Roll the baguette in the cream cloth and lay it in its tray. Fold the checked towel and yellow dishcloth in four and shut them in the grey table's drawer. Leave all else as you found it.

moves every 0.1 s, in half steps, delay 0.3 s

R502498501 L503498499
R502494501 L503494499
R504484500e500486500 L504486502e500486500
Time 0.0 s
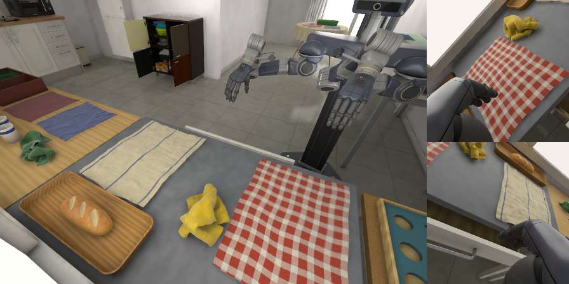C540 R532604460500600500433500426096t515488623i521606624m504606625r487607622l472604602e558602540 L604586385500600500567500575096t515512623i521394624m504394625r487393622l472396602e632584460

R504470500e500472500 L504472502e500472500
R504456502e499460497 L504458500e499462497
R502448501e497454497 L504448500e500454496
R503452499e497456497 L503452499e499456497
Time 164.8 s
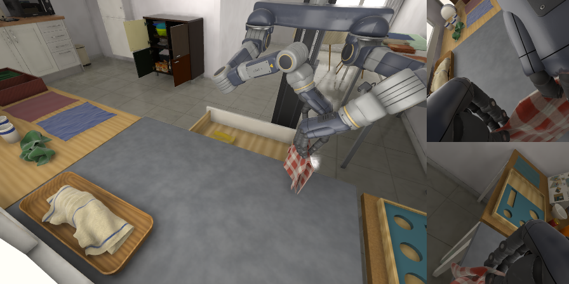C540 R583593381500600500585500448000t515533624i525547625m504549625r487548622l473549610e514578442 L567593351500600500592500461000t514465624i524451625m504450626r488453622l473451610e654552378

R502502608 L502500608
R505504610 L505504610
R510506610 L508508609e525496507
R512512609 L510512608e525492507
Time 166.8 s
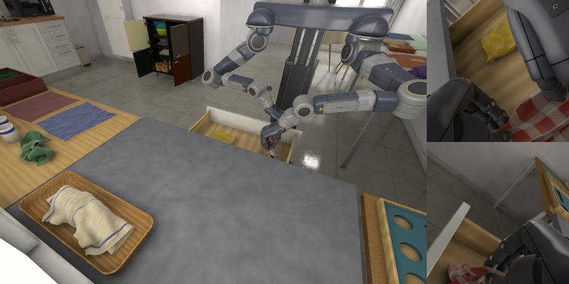C540 R580643443511599494585488449000t515533624i525547625m504549625r487548622l473549610e500605511 L564644413517598492591482462000t514465624i524450625m503450626r488453622l473451610e651567379

R439548534497500492500e484450541 L439544532493500486500
R442544531497500492500e504472546 L445540530494500489500
R450538528497500492500e518490548 L451536526493502490500
R458530525496500494500e521498540 L457528522494502493500
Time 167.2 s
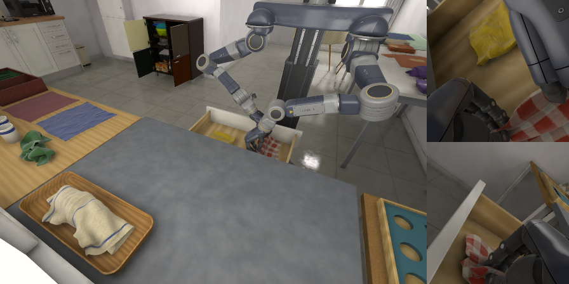C540 R567655450518598490584480449000t515533624i525548625m504549625r487548622l473549610e492590524 L551655420528595487588469463000t514465624i524450625m503450626r488453622l473451610e627571382

R464526521497498497500 L462524520495500496500
R470518517499498497500 L469518515497500497500
R480512511499500497500 L480512511
R490506507 L490506507500500500500
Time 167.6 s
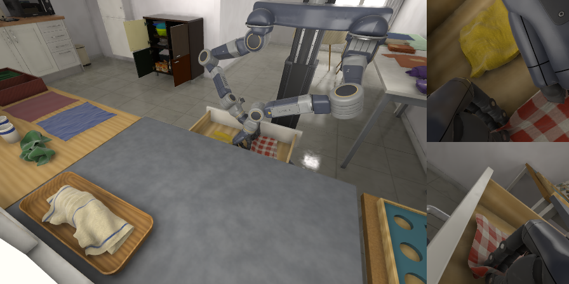C540 R556663455523597488582474449000t515533624i525548625m504549625r487548622l473549610e494586534 L540662425535592483585461464000t514465624i524450625m503450626r488453622l473451610e610575390

L497500501
Rt503523492
hold
hold
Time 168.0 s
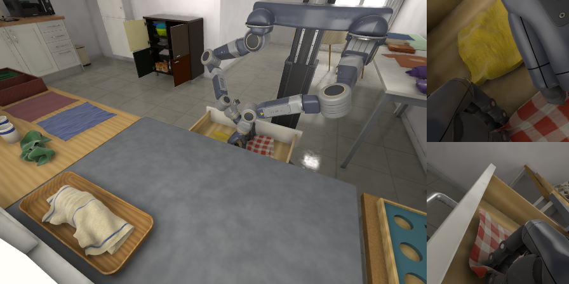C540 R552665457525596487582472450001t514533624i525548625m504549625r487548622l473549610e498587539 L536665427536591482584459465000t514465624i524450625m503450626r488453622l473451610e604577395

Rt502519493i495492496m500497498r500501500l499502500 Lt503481494i496510496m501505497r500498500l499498500
Rt501507498i497503500m500507500r500510501l497511501 Lt502494497i497498499m501494499r500493500l499493501
Rt501495500i498516501m500513500r500515500l498518501 Lt501507500i497485500m501487500r499482501l499481500
Rt502490501i500522502m500518501r500516500l500519500 Lt501511501i500483500m501484500r500478502l500478500
R502500501t501488501i499518500m500515500r501510499 Lt500515501i498484500m500485500r500485500l501485499
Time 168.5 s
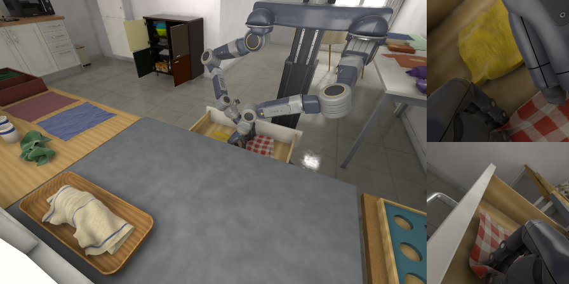C540 R552665457525596487582472450001t514533624i523549625m504550625r487549622l472550610e498587539 L536665427536591482584460465000t514465624i524449626m503450626r488452621l472450609e604577395

Rt500493500i499509499m500508500r500508499 Lt500508501i499491500m500492500l501493499
Rt500498500i499501499l501503499 Lt500502500i499497500r500498499
hold
hold
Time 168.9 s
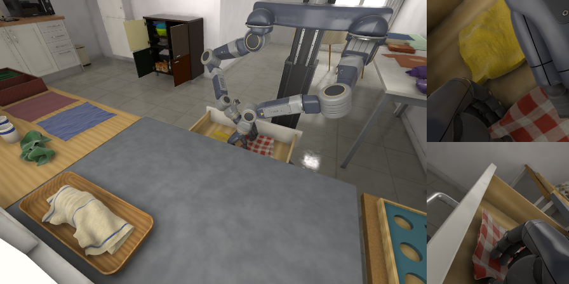C540 R552665457525596487582472450029t515525625i521569626m504568625r487566622l472570610e498587539 L536665427536592482584460465028t515475625i521432626m504432626r487431622l472429610e604577395

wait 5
R499496502 L499496502
R497492503 L497492503
R493478506 L493476506
R492458507 L492456507
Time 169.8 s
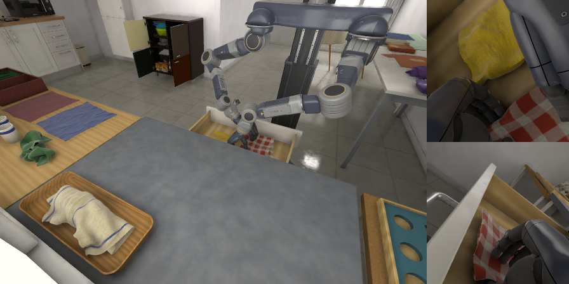C540 R552665457525596487582472450030t515524625i521569626m504569625r487570621l473572609e498587539 L536665427536592482584460464030t515476625i521430626m504431626r487430622l473428609e604577395

R490436508501502503500 L497436507501498503500e499464487
R489420506503506503500 L508418501502496505500e517452472
R480418500507514508500 L529412489505494513500
R471428491513524515500e466410493 L553418476508488526500
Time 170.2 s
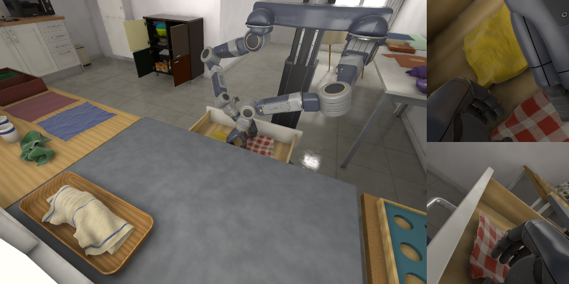C540 R550660458525596487582472450030t515524625i521569626m504569625r487570621l473572609e497584541 L534660428536592482584460464030t515476625i521430626m504431626r487430622l473428609e603575395

R463440485515534520500e461396474 L570428461513482534500
R458448481516540523500 L582434456516480538500
R457456478514540517500 L586440451513478534500
R458466477508538510500 L584448446510476526500e659496493
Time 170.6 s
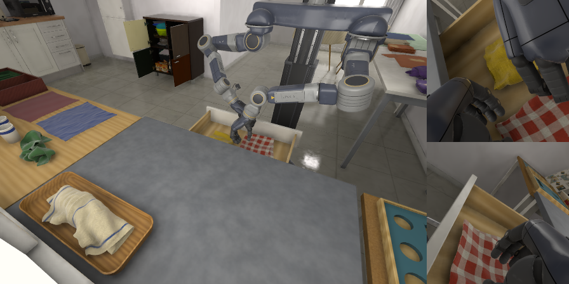C540 R545643458517598491577481440030t515524625i521569626m504569625r487570621l473572609e492567543 L539642426526596487590471468030t515476625i521430626m504431626r487430622l473428609e615566385

R456480480502536505500 L581456438507474514500
R455490482497534501500e509492519 L577464432502474505500
R455494482494534499500e513508524 L576468429500472500500
R456496480492534499500 L577470427501472498500
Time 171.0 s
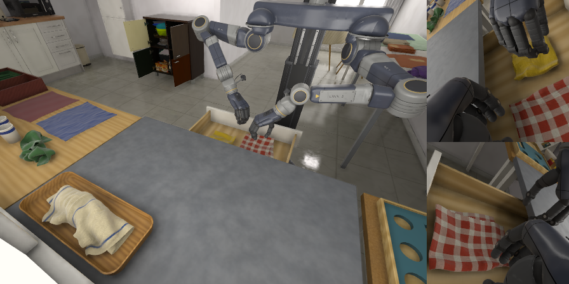C540 R535634454502600498558497419030t515524625i521569626m504569625r487570621l473572609e486547536 L556629415502600499598498482030t515476625i521430626m504431626r487430622l473428609e651565378

R459496479493532497500 L578470425500472500500
R461496480493532497500 L577470427500472500500e580470541
R460496482494532499500 L574470428501474498500e571470541
R462496483494530499500 L568472432501474498500e559476540
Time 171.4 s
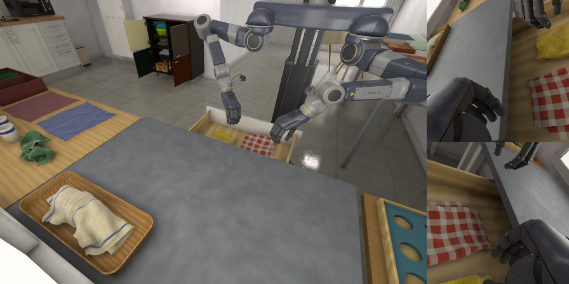C540 R525632449501600494536494407030t515524625i521569626m504569625r487570621l473572609e489548541 L573622399500600500600500503030t515476625i521430626m504431626r487430622l473428609e675560384

R469496486495524498500 L556478444500478500500e548480535
R478498490496516498500 L541484462498486499500e530486525
R486498496497508501500 L522490479498492499500
L508496493
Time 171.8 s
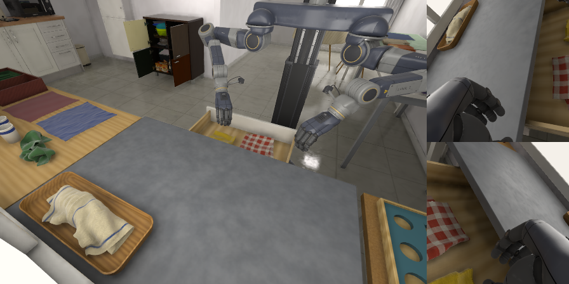C540 R516632445501599488513488401030t515524625i521569626m504569625r487570621l473572609e494559548 L588615383500600500597500524030t515476625i521430626m504431626r487430622l473428609e692554393

hold
R502500501 L501500503
hold
R502500501500502500500
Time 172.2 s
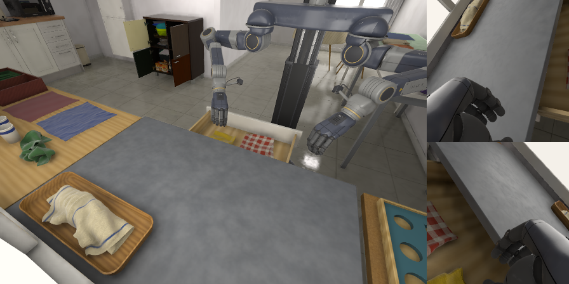C540 R512631443501599486505486401030t515524625i521569626m504569625r487570621l473572609e496563550 L594613378500600500595500531030t515476625i521430626m504431626r487430622l473428609e696553397

B499500500
B493499500
R501498503 B482498500
L502496505500500500500 B469496500
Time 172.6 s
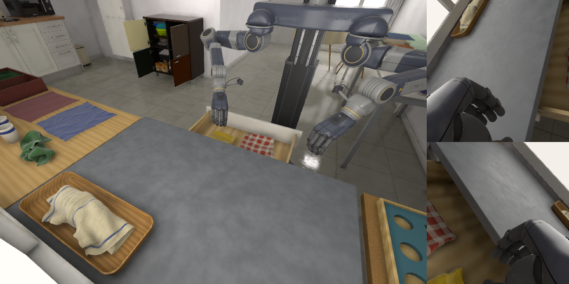C540 R512631443501599486504486401030t515524625i521569626m504569625r487570621l473572609e497564550 L594613378500600500595500531030t515476625i521430626m504431626r487430622l473428609e696553396

B458494500
B449493500
B443492500
B439492500
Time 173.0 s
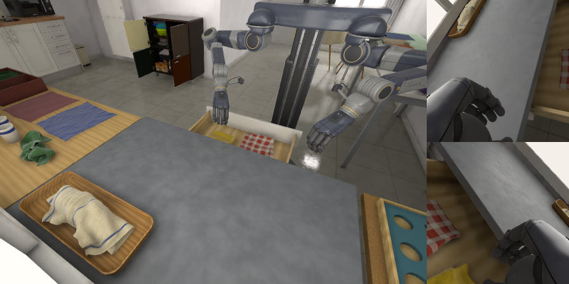C540 R515632449501599487504487401030t515524625i521569626m504569625r487570621l473572609e500564557 L596614383500600500595500531030t515476625i521430626m504431626r487430622l473428609e699552403

B437492500
B438492500
B441492500
B447493500
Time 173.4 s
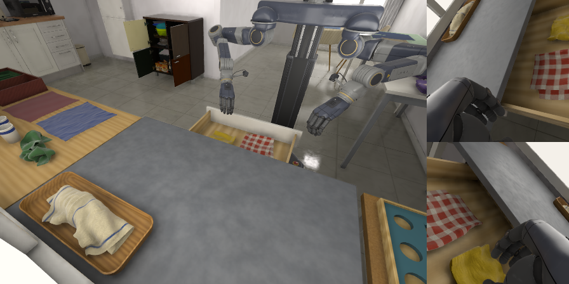C540 R523631473501599486504486401030t515524625i521569626m504569625r487570621l473572609e508564580 L605613408500600500595500531030t515476625i521430626m504431626r487430622l473428609e707553426

B454494500
B464495500
B474496500
B487498500
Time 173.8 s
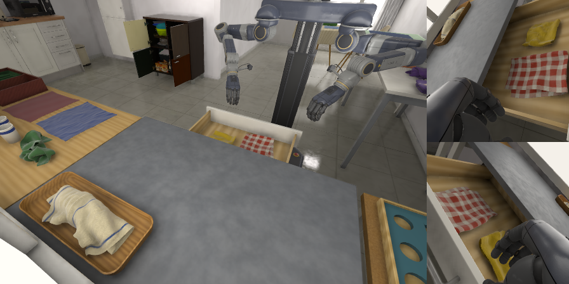C540 R533631498500599486504486401030t515524625i521569626m504569625r487570621l473572609e517564604 L614613433500600500595500531030t515476625i521430626m504431626r487430622l473428609e716553451

hold
hold
R490512498498508499500t500506500i500495500m500496500r500496500l500496500 B500500500
R483526503494516499500t500507500m500495500l500495500
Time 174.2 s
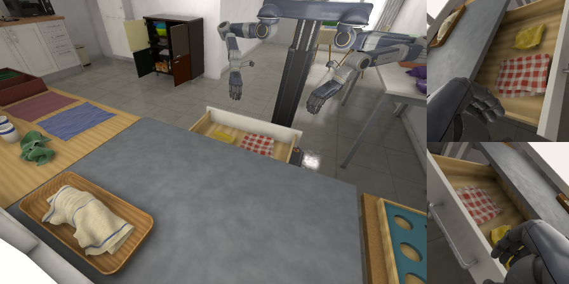C540 R537631510500599486504486401030t515524625i521569626m504569625r487570621l473572609e521564616 L618613444500600500595500531030t515476625i521430626m504431626r487430622l473428609e720553462

R477548507488520501500i500494500m500495500r500495500l500495500e537556521
R472566503483520503500t500505500i500494500m500495500r500495500l500495500e528546511
R479562497484514502500t500505500i500494500m500495500r500495500l500495500e514530502
R492546494487506501500t500505500i500494500m500495500r500495500l500495500e506520496
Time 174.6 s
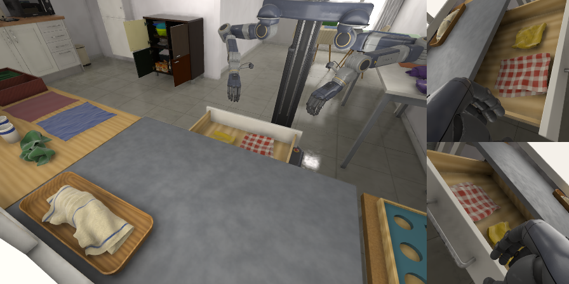C540 R534634508500599484498484401023t515528625i521566626m504566625r487567621l473569609e524569618 L618613443500600500595500531030t515476625i521430626m504431626r487430622l473428609e720553462

R495536496488502501500t500505500i500494500m500495500r500495500l500495500e504518495
R495536496490502502500t500505500i500494500m500495500r500495500l500495500e504522495
R495536496490502502500t500505500i500494500m500495500r500495500l500495500e506526492
R493540486490500502500t500506500i500495500m500495500r500495500l500495500e510538487
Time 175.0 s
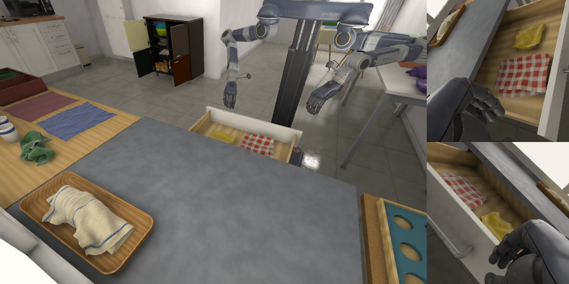C540 R530647508497596473488473404010t515534625i521559626m504560625r487561621l473563609e528576619 L618613443500600500595500531030t515476625i521430626m504431626r487430622l473428609e720553462

R487542475490500502500m500495500r500495500l500495500e513550482
R481530460491500500500t500505498i500496498m500499499l500496500e502548470
R470516449493502501500t500510496i500494497m500498499e490538460
R459512431493506501500t500505498i500497499m500501500r500501501
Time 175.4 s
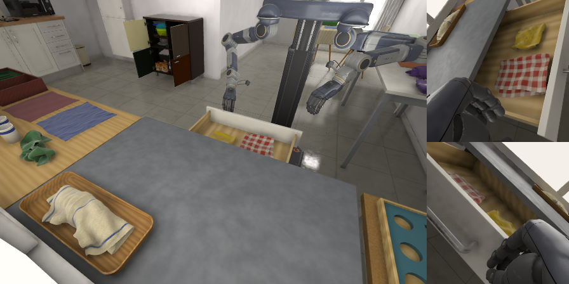C540 R528655506495594466488466407000t515540625i521553626m504554625r487555621l473557609e530583617 L618613444500600500595500531030t515476625i521430626m504431626r487430622l473428609e720552462

R453510419492508503500t501506498
R449510413490510502500t501505499m500502501
R448508411488510501500t501506499
R449504409488512503500t500505499
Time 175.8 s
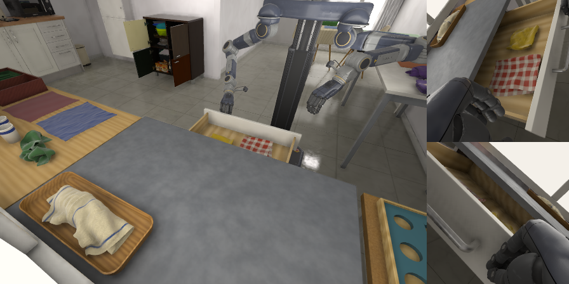C540 R524658495493591459487458410000t514541625i521549625m504549624r487550621l473553609e531593611 L618613444500600500595500531030t515476625i521430626m504431626r487430622l473428609e720553462

R449502409488512503500i500500499
R446500410488512503500t500504498
R446500410488510503500
R446498412486512502500
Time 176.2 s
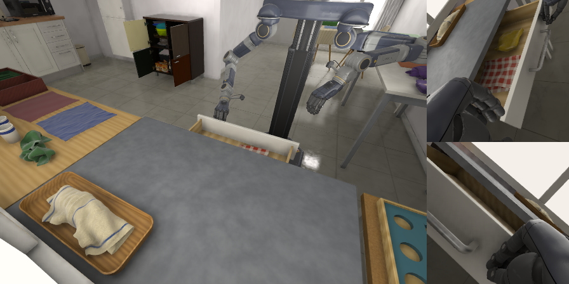C540 R514660476488586450483449416000t515540625i521550625m505548624r488550622l473553609e532606597 L618613444500600500595500531030t515476625i521430626m504431626r487430622l473428609e720553462

R447498414486512502500t500505499
R449500418485512504500t500506498
R449500420487510505500e518510398
R455500429490510502500t500506498e499494410
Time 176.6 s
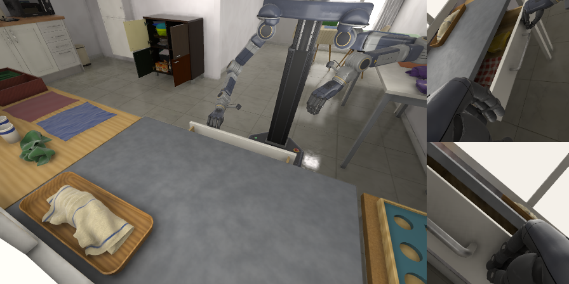C540 R504660456482580443478440423000t514540625i521549625m505547624r488549621l473553609e537616578 L618613444500600500595500531030t515476625i521430626m504431626r487430622l473428609e720553462

R462496439490508502500
R468496455t500507498
R474494466
R479494473t500506498
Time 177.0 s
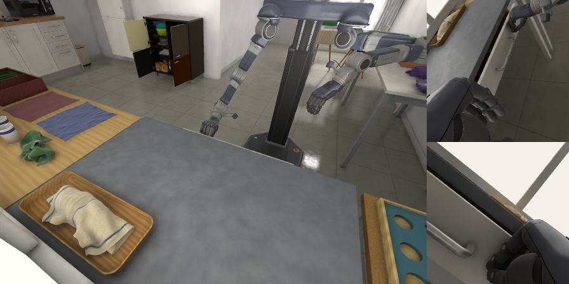C540 R495661440476574437475433430000t514539625i521549625m505546623r488549621l473553609e542619558 L618613444500600500595500531030t515476625i521430626m504431626r487430622l473428609e720553462

R480494476
R483492479
R482494481
Rt500507498
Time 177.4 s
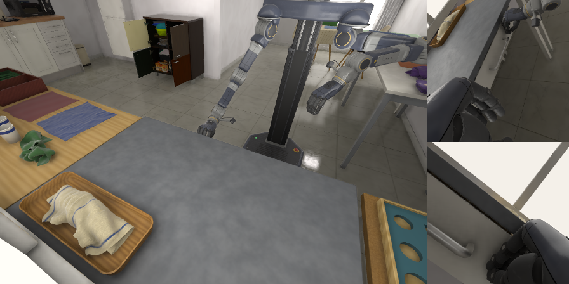C540 R491661432475572436474431432000t514539625i521549625m505546622r488549621l473553609e541616549 L618613444500600500595500531030t515476625i521430626m504431626r487430622l473428609e720553462

R483496484m499509504
hold
hold
Rt500507498i501503501
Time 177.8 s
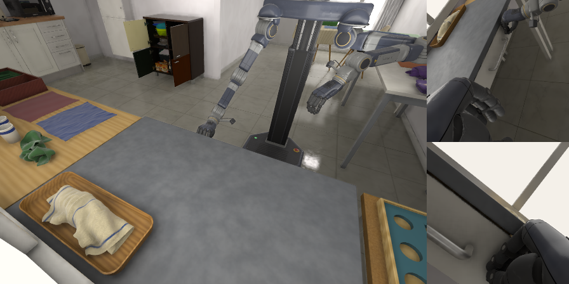C540 R491660431474572435474430433000t515538625i521548625m505542621r488545619l473553609e541615546 L619613444500600500595500531030t515476625i521430626m504431626r487430622l473428609e720553462

Rm499510505
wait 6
Rt499506498i500504501
Rm498511505
hold
Rt500507498
hold
Ri501504501
hold
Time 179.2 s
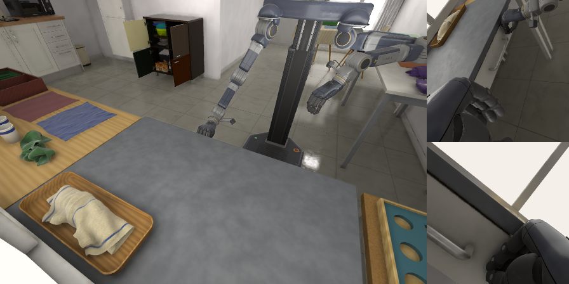C540 R491660431474572435474430433000t515537625i521547625m505541620r489545619l473553609e541616546 L619613444500600500595500531030t515476625i521430626m504431626r487430622l473428609e720553462

Rt499507498
hold
hold
Rt499506498
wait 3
Rt499507498
hold
R486496487t499501499i502512503m498512505r499509503l499504501
R489494495t499486501i503526505m498530507r498520504l498516502
R496490509t499472500i504538503m497540507r498534504l499526501
R504482521501498498500t500471499i501535501m498541505r498533503l501526499
R507460529505496498500i500528497m499535502r499525500l502518498
R509444537512496497500t500492499i498525494m500527500r501516498l501510498
R512448545518496495500t500498500i498516494m502522499r501511498
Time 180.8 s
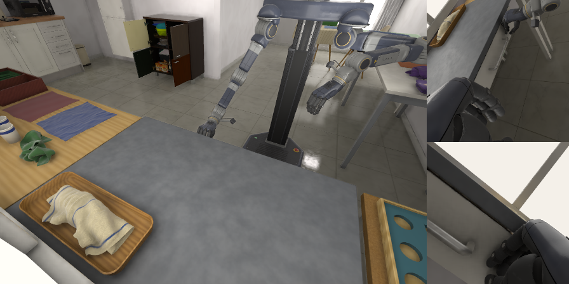C540 R492662434474573437473432432015t514526626i523558628m504554623r488558621l471568611e542617550 L618613444500600500595500531030t515476625i521430626m504431626r487430622l473428609e720553462

R515450549519496491500i499503499m502511499r501504500l500502500
R514456552522496490500t500501500i500496502m501497501
R513454554526494492500t500501500i500493503m499492501r500498501
R515448559528494491500m499492501
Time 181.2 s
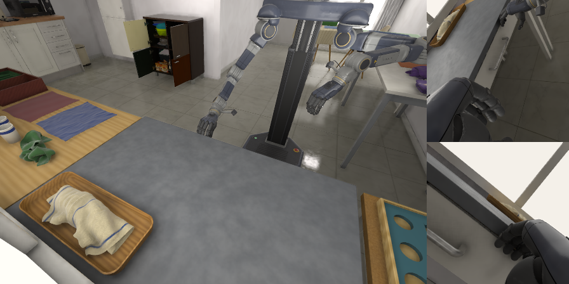C540 R494654442478578442474438426068t514507624i521590624m503590625r488585621l472586609e534615564 L618613443500600500595500531030t515476625i521430626m504431626r487430622l473428609e720553462

R515454555526496490500
R511468543520496494500t500501500i500499500m500498500
R507480523512496497500
R503490508505498498500
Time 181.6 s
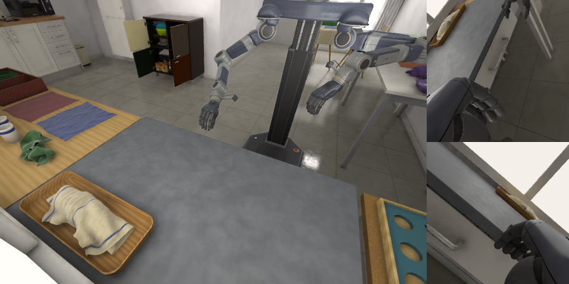C540 R497644454485588456472453416063t515508624i521586626m504587625r488585622l473587609e514594575 L618613444500600500595500531030t515476625i521430626m504431626r487430622l473428609e720553462

R502494501
hold
hold
hold
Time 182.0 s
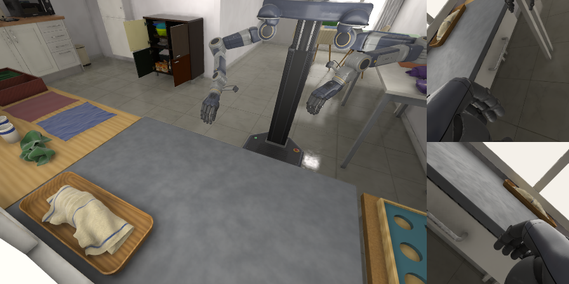C540 R499640460489593465472463411061t515509624i521585626m504585625r488585622l473587609e507580577 L618613444500600500595500531030t515476625i521430626m504431626r487430622l473428609e720553462

hold
R504498502
hold
hold
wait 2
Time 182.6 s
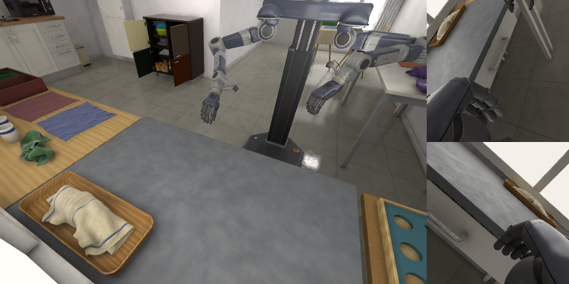C540 R499640460489593465473463411061t515509624i521585626m504585625r488585622l473587609e507579576 L618613444500600500595500531030t515476625i521430626m504431626r487430622l473428609e720553462

hold
hold
hold
hold
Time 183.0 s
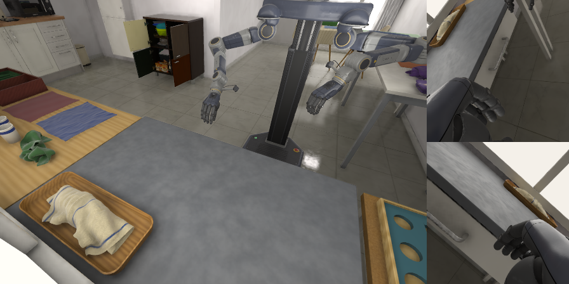C540 R499640460489593465473463411061t515509624i521585626m504585625r488585622l473587609e507580577 L618613444500600500595500531030t515476625i521430626m504431626r487430622l473428609e720553462

hold
hold
hold
hold
